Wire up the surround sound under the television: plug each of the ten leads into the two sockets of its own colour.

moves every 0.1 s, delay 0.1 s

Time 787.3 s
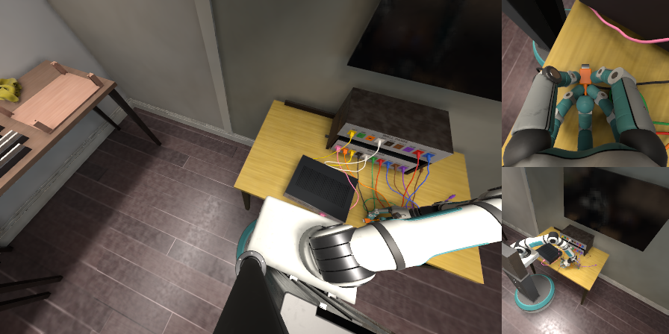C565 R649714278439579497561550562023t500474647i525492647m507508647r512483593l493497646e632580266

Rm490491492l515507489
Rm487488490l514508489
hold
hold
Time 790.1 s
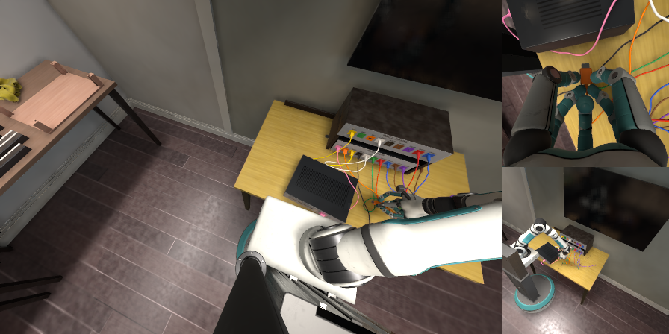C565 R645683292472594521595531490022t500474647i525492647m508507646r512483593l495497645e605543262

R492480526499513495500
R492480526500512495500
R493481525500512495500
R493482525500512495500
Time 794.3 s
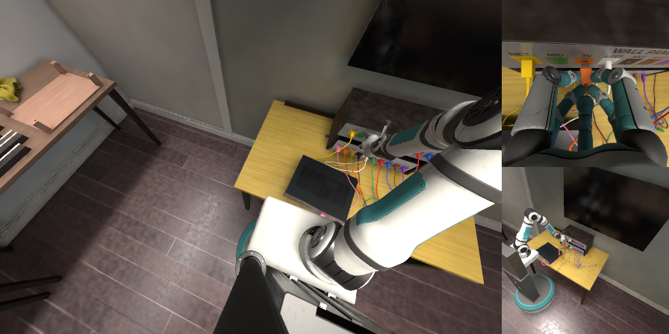C565 R641670358539577551534540415022t500474647i525492647m508507646r512483593l495497645e581537281

R502499503
R501499502
R501499501l501502499
R501499501l503502498
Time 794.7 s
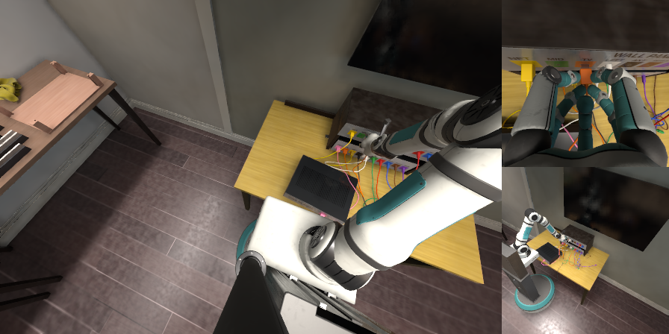C565 R641670359539577551534539415022t500474647i525492647m507508646r512483593l494498645e582537282

Rl505503497
Rl510505495
Rl512506494
Rl512506493
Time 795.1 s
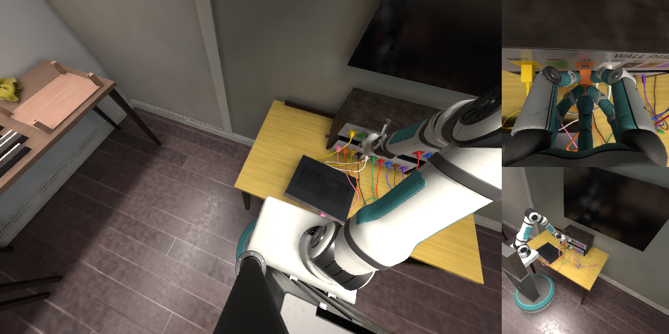C565 R641670359539577551534539415021t500474647i525492647m505507646r512483593l492498646e582537282

hold
hold
hold
hold
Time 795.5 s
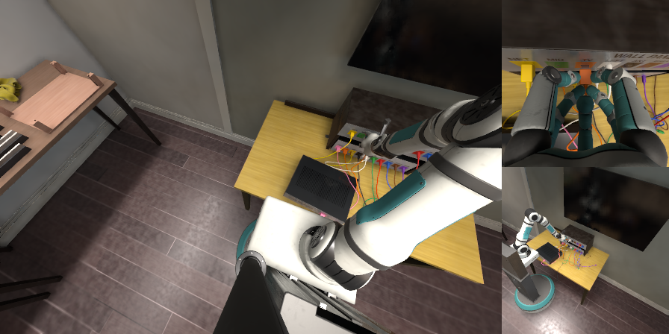C565 R641670359539577551534539415022t500474647i525492647m505507646r512483593l492498646e582537282

hold
hold
R501498500502500503500
R502497500503500506500
R502497499503500506500
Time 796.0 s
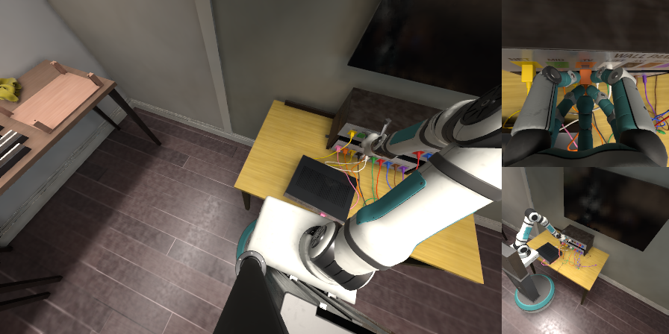C565 R641670359536577552533542415022t500474647i525492647m505507646r512483593l492498646e583537281

R502498499503500506500
R502499500503501506500
R501499500503501504500
R501499501
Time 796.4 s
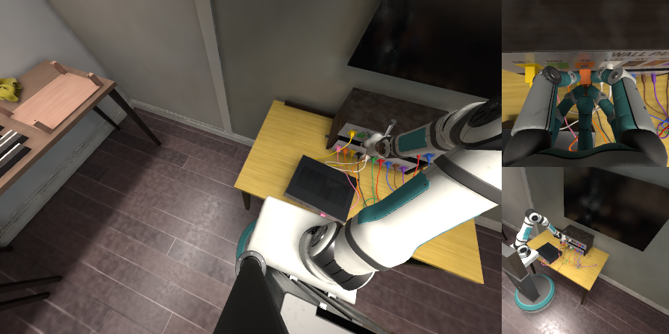C565 R641670359530578555529548417022t500474647i525492647m505507646r512483593l492498646e584538281

hold
hold
hold
hold
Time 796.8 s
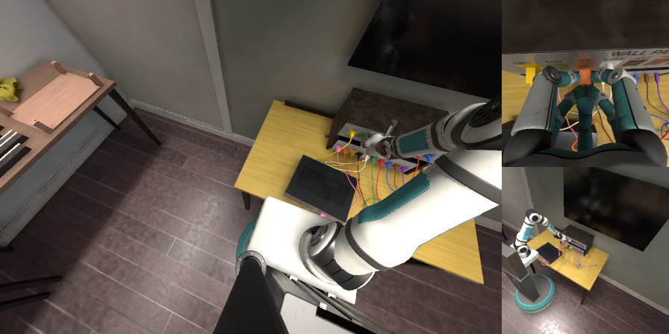C565 R641670359530578555528548417022t500474647i525492647m505507646r512483593l492498646e584538281

hold
hold
hold
hold
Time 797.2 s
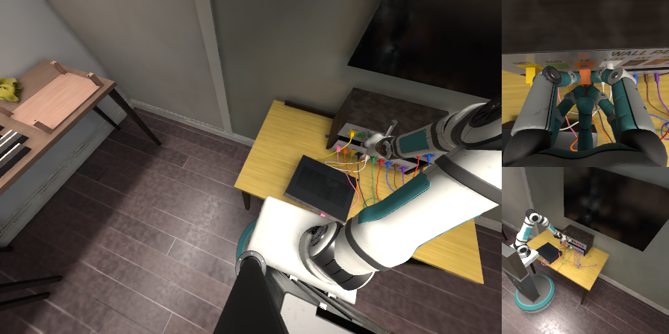C565 R641670359530578556528548417022t500474647i525492647m505507646r512483593l492498646e584538281

hold
R501498501
R502497503
R502496504501500499500
R503496505l505500497
R503496505l509499494
Rl513498492
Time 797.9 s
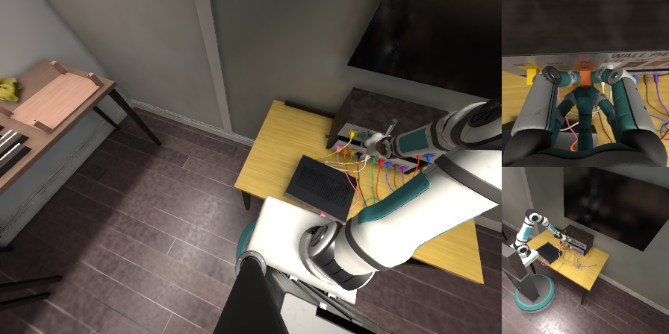C565 R642669360530578556528548417022t500474647i525492647m503509646r512483593l490500647e584538281

R503497504l519497489
Rl519494490
Rl519494490
hold
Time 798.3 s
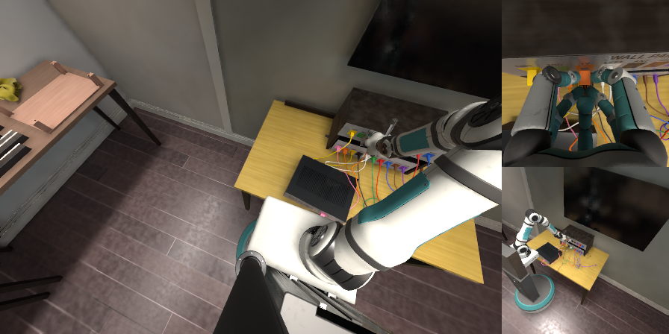C565 R642669361530578555529548417021t500474647i525492647m504507645r512483593l491497646e584538281

hold
hold
hold
hold
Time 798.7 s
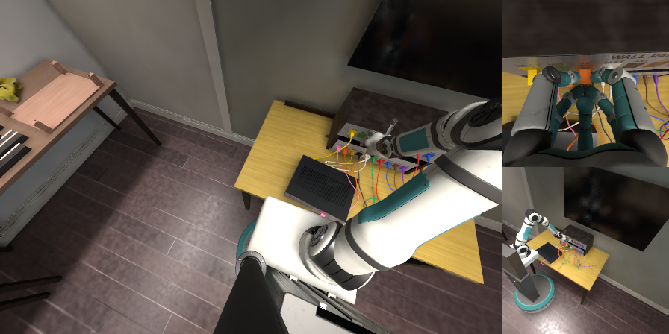C565 R642669360530578555529548417021t500474647i525492647m505506645r512483593l491496646e584538281

hold
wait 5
R504497506
R505497507501501499500
R506497508
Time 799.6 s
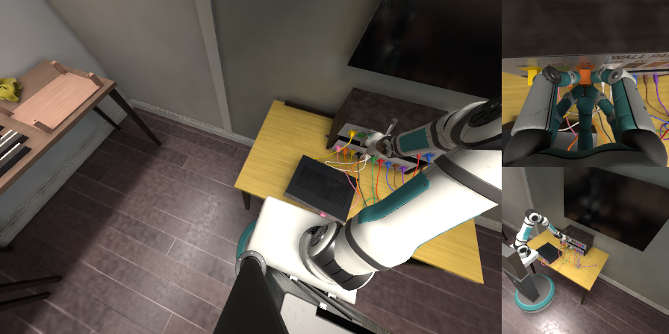C565 R642668361530578555528548417020t500474647i525492647m505506645r512483593l491496646e584538281

R507498508
hold
Rl506502498
Rl511503496
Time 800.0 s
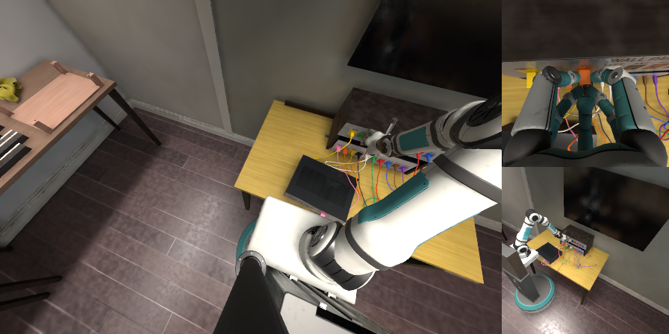C565 R642669362530578555528548417021t500474647i525492647m504507646r512483593l490498646e584538282

Rl511502496
Rl514498494
Rl517496492
hold
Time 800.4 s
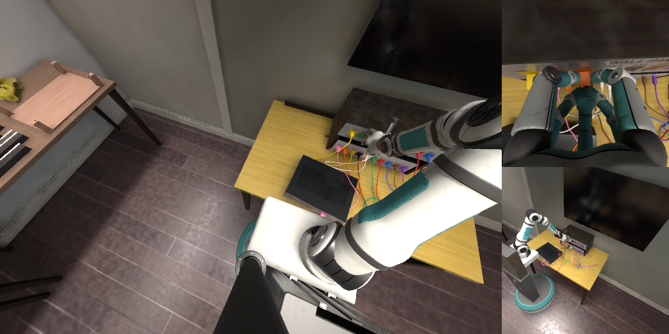C565 R643668362531578555528548417021t500474647i525492647m503508645r512483593l489501648e584538282

hold
hold
hold
R502499503
R501499501
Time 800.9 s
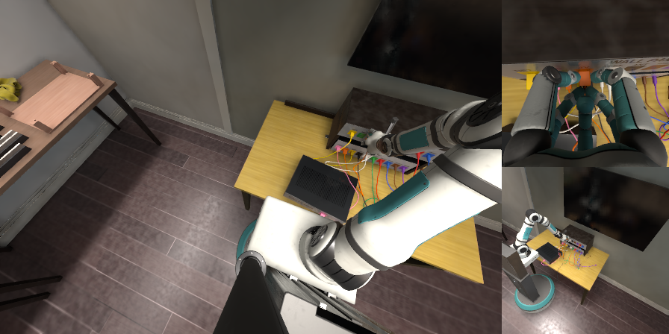C565 R642669362531578555528548417021t500474647i525492647m504507645r512483593l490500647e584538282

R500500499
R499500497501500500500
hold
R500499499
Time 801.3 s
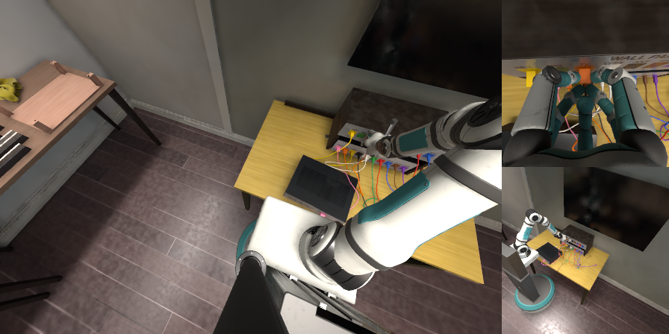C565 R642669360531577556528548417020t500474647i525492647m506503645r512483593l493496647e584538281

hold
Rl514500493
Rt500504500i496501500m503505501l497498500
Rm505507501l492498501
hold
Rm504507501l492498501
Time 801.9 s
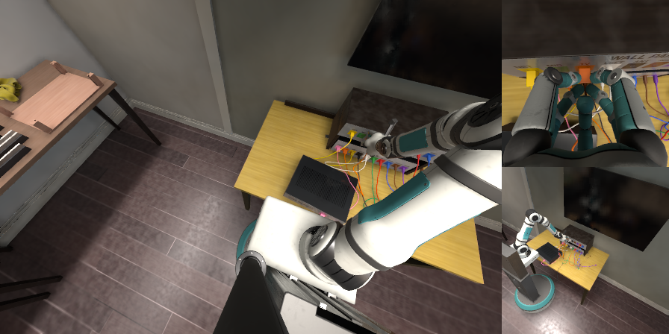C565 R642669360531577556528549417021t500477647i522493647m509507645r512483593l489495647e584538281

Rm503507501l494499500
Rm501505501l497500499
hold
Rm499502501
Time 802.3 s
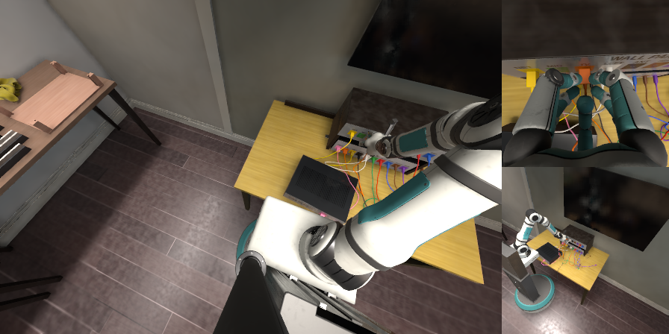C565 R642669360531577556528549417025t500478647i521493647m512514646r512483593l483494647e584538281

hold
hold
R497494493500501499500
R495489488500504498500
R495488488499506497500
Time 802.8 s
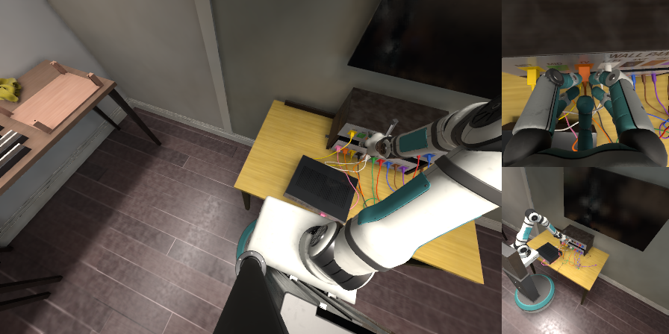C565 R641667358533577555527548417026t500478647i521493647m511515647r512483593l483494647e581536278

R496491489498506498500
R497493489497507500500
R497492487498508503500
R496490481499511507500
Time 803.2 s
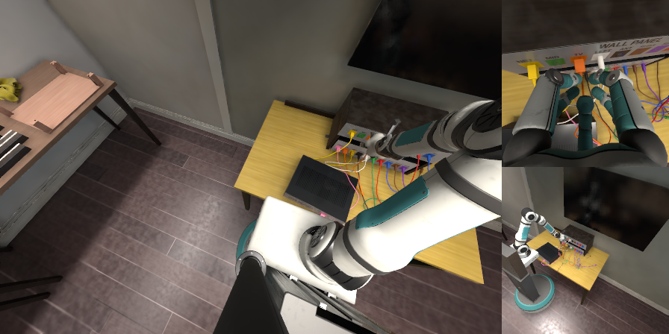C565 R639663353539578549518545413026t500478647i521493647m511515647r512483593l483494647e577533275

R496489474500515510500
R498489466501518513500
R499491460500519515500
R501494457499519515500
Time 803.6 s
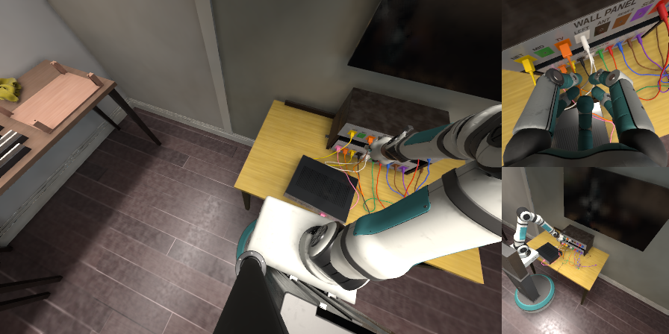C565 R638659339535585540487546412026t500478647i521493647m511515647r512483593l483494647e572529266

R503497455498519514500
R506501451497519513500
R507504448497519513500
R508508447497519513500
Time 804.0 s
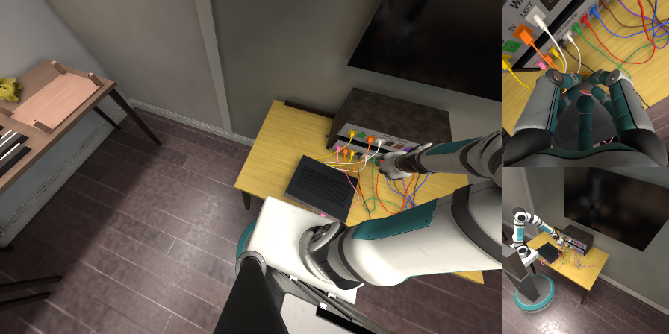C565 R639660319526592528454538420026t500478647i521493647m511515647r512483593l483494647e569527258

R510510448496518511500
R511514448494517510500
R510517449494516509500
R509519450494515509500
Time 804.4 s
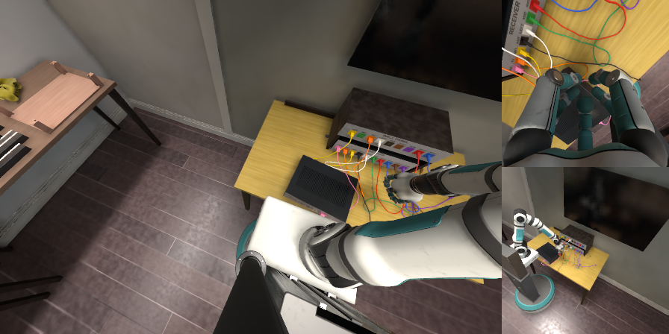C565 R643666296517597517429524433026t500478647i521493647m511515647r512483593l483494647e573527256

R508520450493514509500
R506521451494514509500
R504523451495514509500
R503525451496513510500
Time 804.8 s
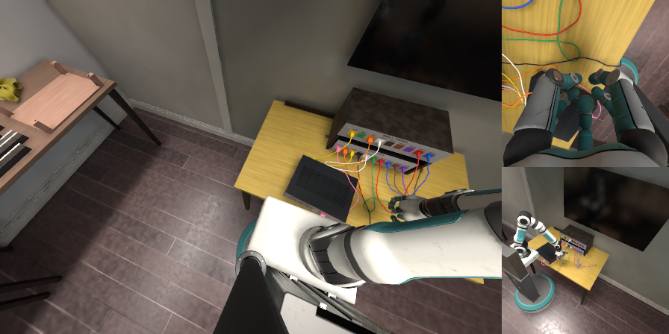C565 R645675275505600507414508449026t500478647i521493647m511515647r512483593l483494647e584530254

R502527452499513511500
R502529454502514512500
R502531455505515512500
R502534457508516512500
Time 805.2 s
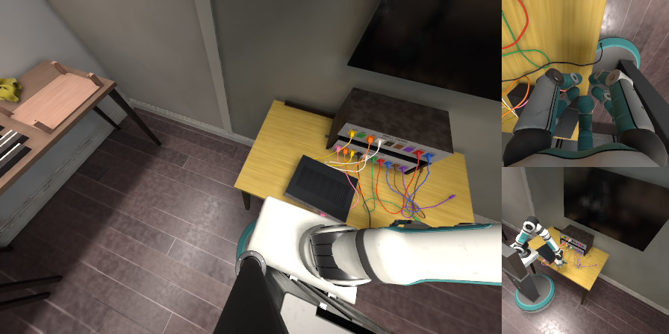C565 R645688255488599512405493468026t500478647i521493647m511515647r512483593l483494647e600538247

R501535458510517512500
R499536460509518512500
R497538463508519513500
R495542467509521514500
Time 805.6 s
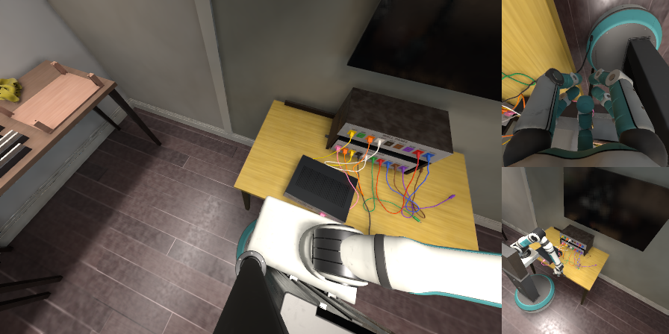C565 R645704239475592531403477493026t500478647i521493647m511515647r512483593l483494647e617554230

R493545471509522515500
R493547482510522515500
R495549495510522515500
R496548509508518512500
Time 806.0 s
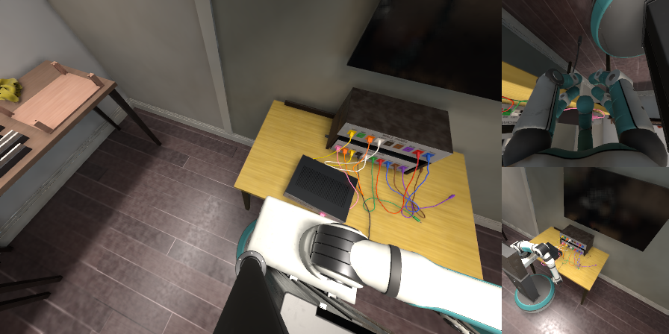C565 R642724231469578554414453519026t500478647i521493647m511515647r512483593l483494647e628580213

R498546518506513509500
R497539518503507505500
R496530514501503502500
R497515507
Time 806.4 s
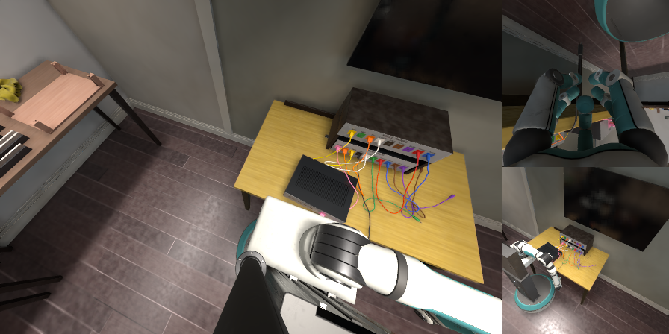C565 R641741238469572562421444526026t500478647i521493647m511515647r512483593l483494647e633599211

R498504502
hold
hold
hold
hold
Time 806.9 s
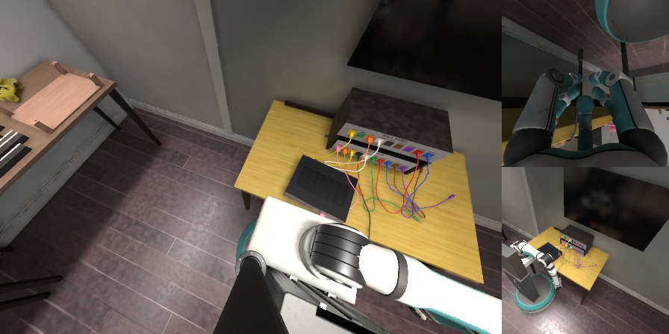C565 R641742238470572562421444526026t500478647i521493647m511515647r512483593l483494647e633600211

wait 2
R500500501
R500500502
hold
R499499501
R499499501
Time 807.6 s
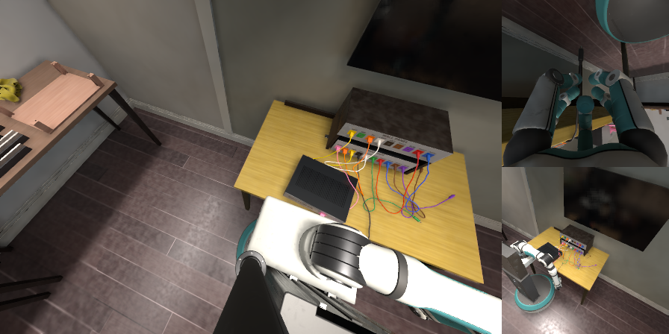C565 R641743239470572562421444526026t500478647i521493647m511515647r512483593l483494647e633600212

hold
R499501501
R500510502
R502520504499501501500
R503524505498501501500
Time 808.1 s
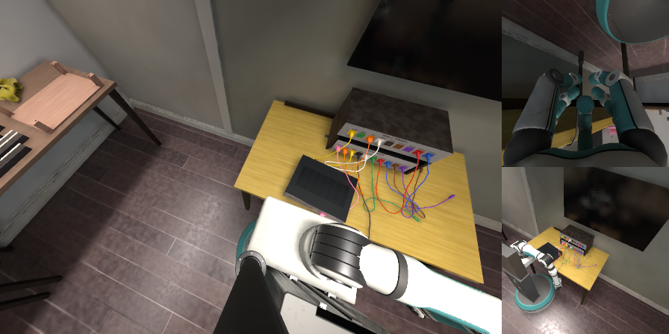C565 R641747240469572562422444527026t500478647i521493647m511515647r512483593l483494647e634604212

R502524505498500500500
R502524505498500500500
R501523506498500500500
R499519507
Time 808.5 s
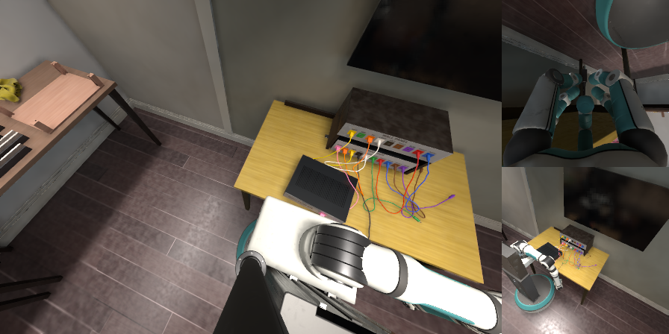C565 R642758242469573560422444528026t500478647i521493647m511515647r512483593l483494647e635614214

R497514507
R497507504
R499502502
hold
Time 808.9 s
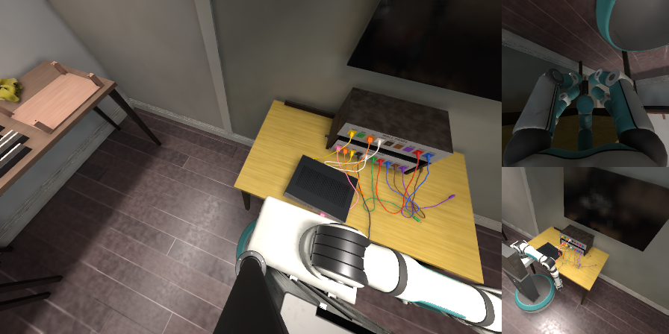C565 R642762244469574560422444529026t500478647i521493647m511515647r512483593l483494647e636618216

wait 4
R498499504
R496500507
R495500509500500501500
R495500508
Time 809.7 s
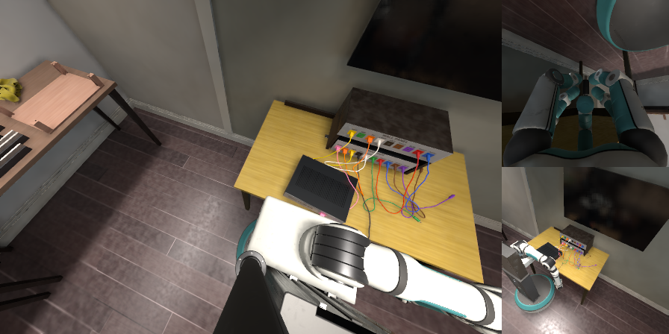C565 R641762246469574560422444529026t500478647i521493647m511515647r512483593l483494647e636617217

R497500505
R499499502
hold
hold
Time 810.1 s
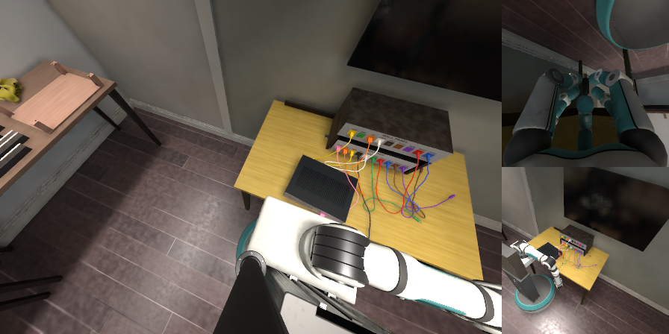C565 R640762248468573560423443529026t500478647i521493647m511515647r512483593l483494647e637617218

hold
Rm493490496l512505495
Rm490487491l515506491
Rm490487491l515505491
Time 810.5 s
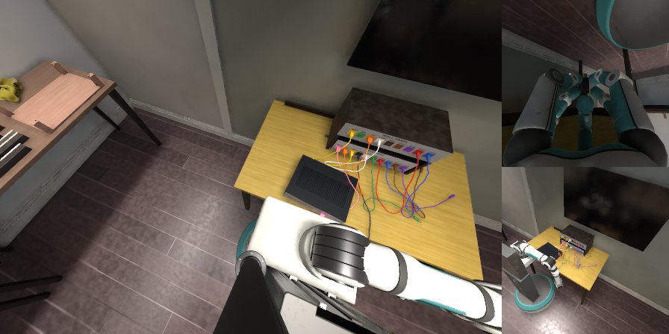C565 R640762248468573560423443529022t500478647i521493647m508510645r512483593l489496644e637617218

Rm490487490l515506490
Rm489489490l514508490
Rm488490490
Rm487490490
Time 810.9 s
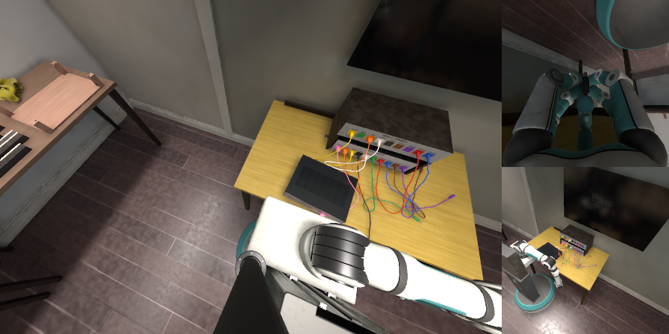C565 R640762247468573560423443529021t500478647i521493647m509508644r512483593l491494643e637617218

hold
hold
R496487494502502498500
R493474486504504496500
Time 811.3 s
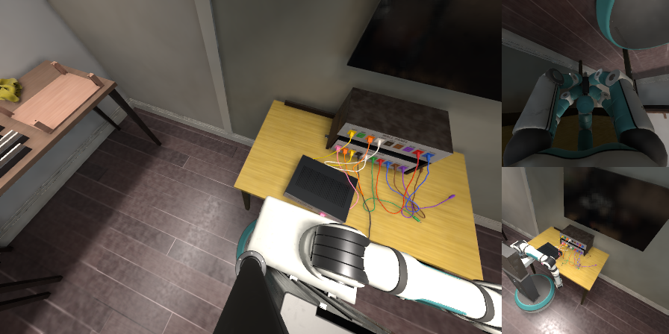C565 R639760246470573561422444529021t500478647i521493647m508508644r512483593l491494643e636615216

R491471474507506490500
R490472469509506485500
R497465478508502481500
R507458493506498479500
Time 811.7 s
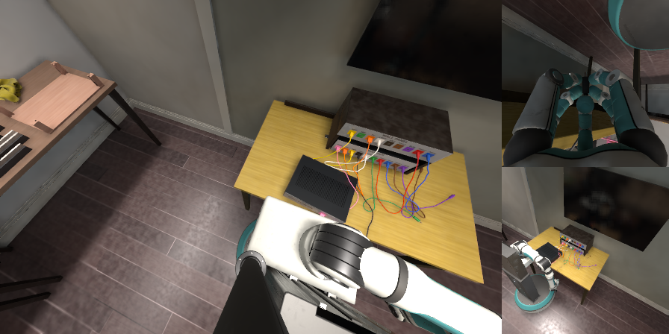C565 R637746236489570571414458529021t500478647i521493647m508508644r512483593l491494643e628602202

R511455502503496479500
R511455505502495480500
R509454503501495482500
R507455500499495484500
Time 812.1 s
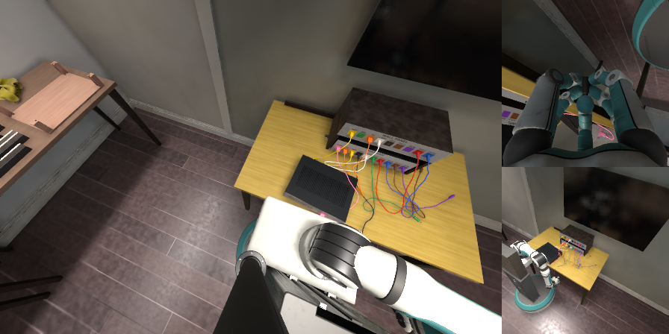C565 R643727237506568573404485522021t500478647i521493647m508508644r512483593l491494643e623584201

R506455500497494486500
R506456502496493487500
R506457506496492487500
R507459511496491488500
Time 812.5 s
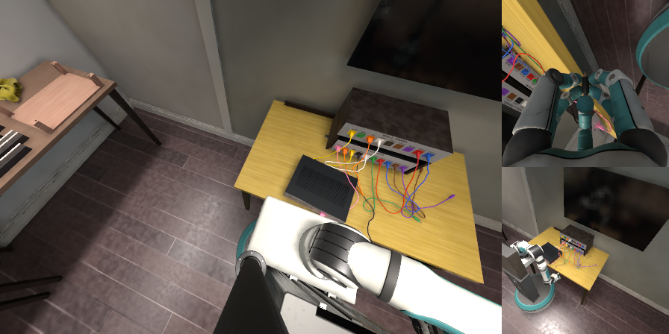C565 R646707237513571569401507512021t500478647i521493647m508508644r512483593l491494643e616565207

R509462517496491488500
R510465523497491488500
R510468526498491489500
R510471528499491490500
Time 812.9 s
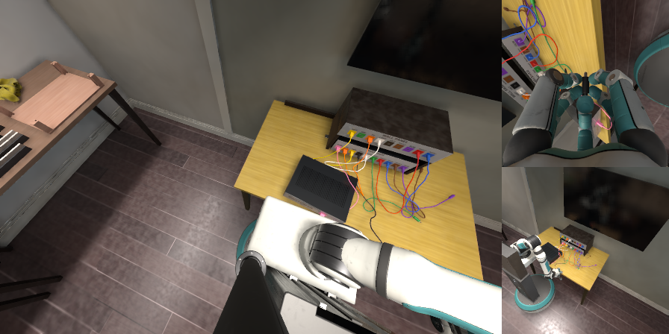C565 R650692246516572568403524497021t500478647i521493647m508508644r512483593l491494643e610551219

R509474530499491490500
R508476532498491489500
R507477533498490489500
R505479534498490490500
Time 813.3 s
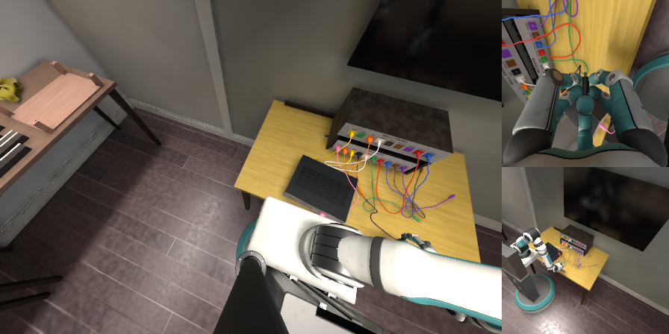C565 R654681260518571568410539483021t500478647i521493647m508508644r512483593l491494643e605543230

R505481534498490489500
R504482535497490489500
R503482535497490489500
R502484533498491489500
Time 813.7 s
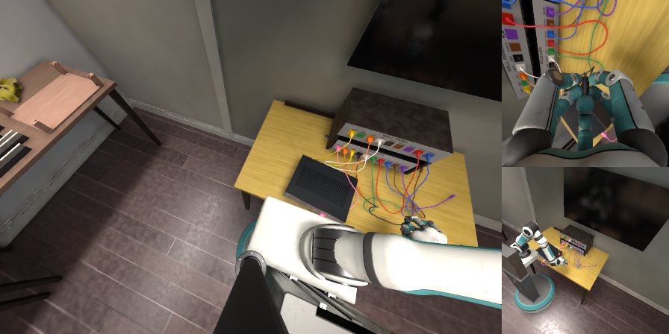C565 R656673275519571567421552467021t500478647i521493647m508508644r512483593l491494643e599538239

R501491520499495493500
R500497506500498498500
R500499500
hold
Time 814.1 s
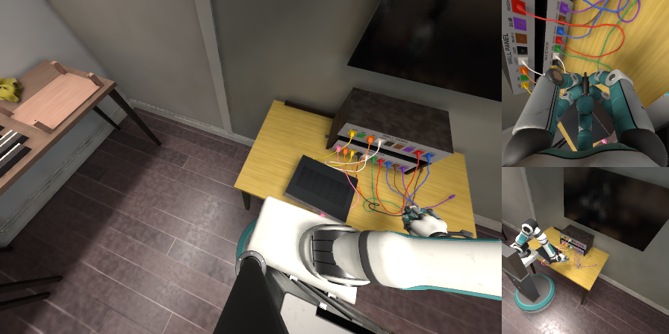C565 R656671280520571567426556463021t500478647i521493647m508508644r512483593l491494643e597536242

hold
R500493515499496495500
R501487531498491490500
R501485538497490488500
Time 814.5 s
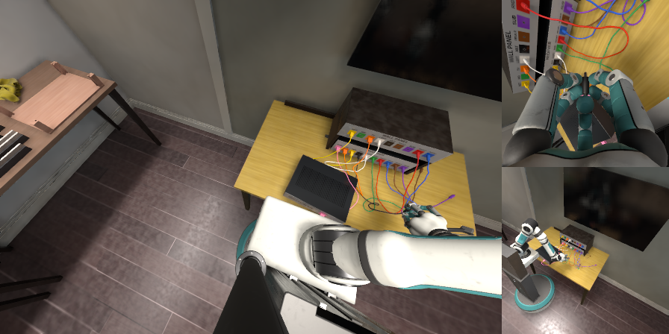C565 R657669287521571568433561458021t500478647i521493647m508508644r512483593l491494643e595535245

R501486537497490488500
R501486537498489488500
R501488537497489487500
R501489537497488486500
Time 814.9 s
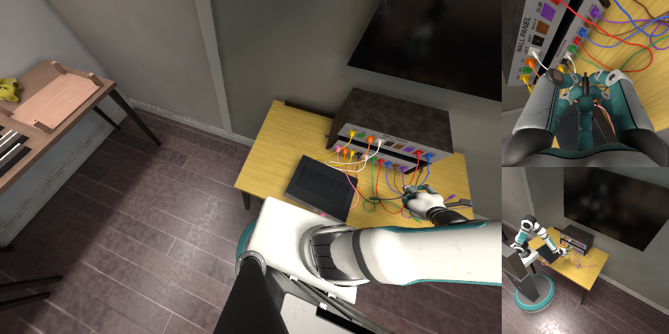C565 R658663303523570568453569445021t500478647i521493647m508508644r512483593l491494643e590533252

R500490537496487486500
R501493538495487485500
R501495538495486484500
R501498538495485484500
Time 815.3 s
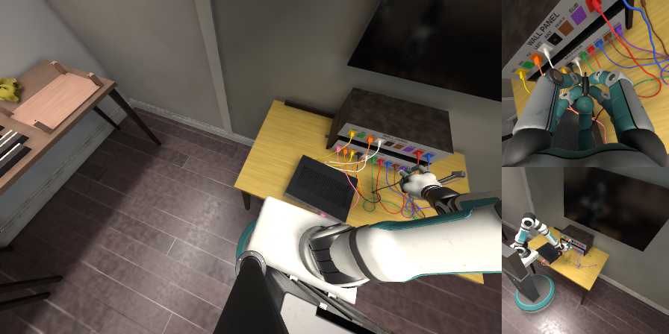C565 R658660320525569568482572433021t500478647i521493647m508508644r512483593l491494643e588533258

R502500538495485483500
R502503538494485483500
R502504538494485484500
R503508536495486486500
